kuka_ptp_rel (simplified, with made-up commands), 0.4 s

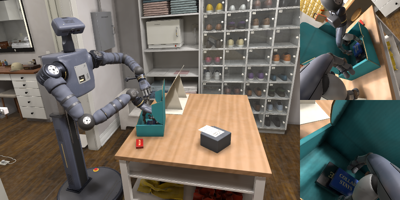R joints 38 7 -54 92 13 -78 38, 545 46 882, 0 0 -100, 95 33 0, 61, tips 15 9 124, 24 85 126, 7 85 126, -10 41 65, -21 39 59. L joints 50 76 -68 126 69 -35 -15, 453 224 962, 28 0 -96, -46 88 -13, 30, tips 15 -24 124, 24 -70 125, 6 -70 125, -10 -40 66, -22 -39 60. Torso joints 749. Base. Camera 1027 -1155 1523, -35 87 -36, 94 34 -7

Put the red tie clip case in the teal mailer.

R: PTP_REL {A1 3.34, A2 1.70, A3 2.39, A4 6.94, A5 6.92, A6 -5.86, A7 -5.42}
R: GRIP(63.4)
R: SET_ring({ring_x 0.0, ring_y -1.1, ring_z 1.1})
L: GRIP(30.6)
